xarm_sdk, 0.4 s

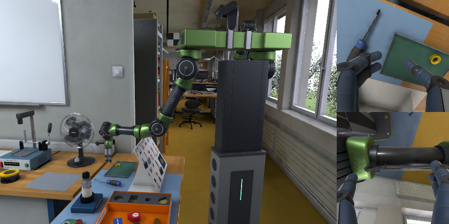R 236 -244 1625, 0 0 -100, 100 0 0, 126, tips 0 -75 146, 12 74 147, -12 74 147. L 344 680 967, -1 -1 -100, 100 -6 -1, 39, tips 0 29 145, 12 -28 147, -12 -28 147. Base. Camera -1138 555 1558, 97 -18 -18, -18 -98 1
right.set_servo_cartesian([236.0, -244.0, 1625.4, -179.9, 0.1, 90.0])
right.set_gripper_position(850)
right.move_thumb(0.0, -74.8, 145.6)
right.move_index(11.5, 73.7, 146.7)
right.move_middle(-11.5, 73.7, 146.7)
left.set_servo_cartesian([344.4, 680.5, 966.9, -179.7, 0.5, 86.7])
left.set_gripper_position(266)
left.move_thumb(0.0, 28.6, 145.4)
left.move_index(11.5, -27.8, 146.6)
left.move_middle(-11.5, -28.0, 146.8)
base.move(0.0, 0.0, 0.0)

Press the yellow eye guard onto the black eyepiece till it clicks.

right.set_servo_cartesian([235.8, -244.2, 1625.4, -179.9, 0.1, 90.0])
right.move_thumb(0.0, -74.5, 145.7)
left.set_servo_cartesian([456.7, 647.0, 931.5, -180.0, 0.1, 91.3])
left.set_gripper_position(264)
left.move_thumb(0.0, 28.6, 145.5)
left.move_index(11.5, -27.6, 146.6)
left.move_middle(-11.5, -28.3, 146.9)
base.move(0.0, -0.1, 0.0)
